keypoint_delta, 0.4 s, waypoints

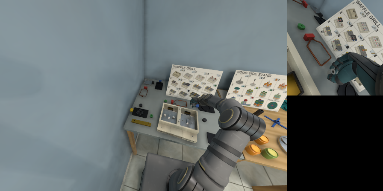R 412 636 511, 1 100 0, 6 0 100, 10, tips 13 25 104, 20 49 105, 5 47 105. Base. Camera 694, 0 71 70, 100 0 0

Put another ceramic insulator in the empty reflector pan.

R473434417500499510499499490t500508498i499496499m500496499
